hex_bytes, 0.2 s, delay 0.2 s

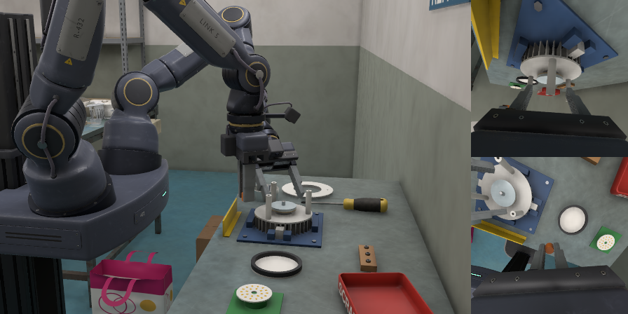R 20 294 906, 1 100 1, 30 0 -96, 17. L 102 337 1037, 25 63 -73, 95 0 32, 68. Base. Camera 415, 0 24 97, 100 0 0

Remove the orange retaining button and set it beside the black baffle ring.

7A88869C58027FD9B7FFF80080080080080080061C800800800
